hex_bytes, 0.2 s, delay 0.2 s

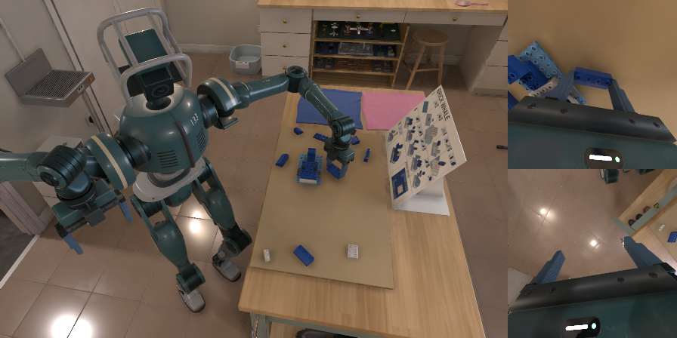R -370 630 439, 0 100 0, 74 0 68, 110. L 267 961 929, -1 100 0, 57 1 -82, 63. Base. Camera 1008, -4 71 70, 100 5 0

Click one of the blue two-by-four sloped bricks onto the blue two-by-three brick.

80080080080080080000078777576180780BC1B858800800800
